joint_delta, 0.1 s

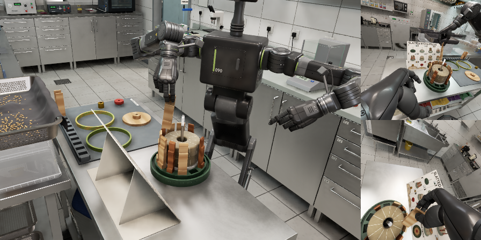R joints 95 19 -69 76 73 -90 37, 555 -45 338, -17 -2 -99, 94 31 -17, 3, tips 15 39 124, 23 58 125, 5 57 126, -10 42 56, -22 42 51. L joints 82 75 -75 87 138 -71 -8, 432 318 292, -35 -62 -70, -87 49 0, 43, tips 15 -7 124, 15 -86 125, 6 -44 74, -10 -40 66, -22 -39 59. Torso joints 373. Base. Camera 1427 405 741, -81 -38 -45, -45 89 5

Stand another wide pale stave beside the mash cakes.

R510404497396543530339497t500521492i498489495m500489495r500500500l500500500 L498501499501500502499499t500500500i500500500m500500500r500500500l500500500 T502 B500500500
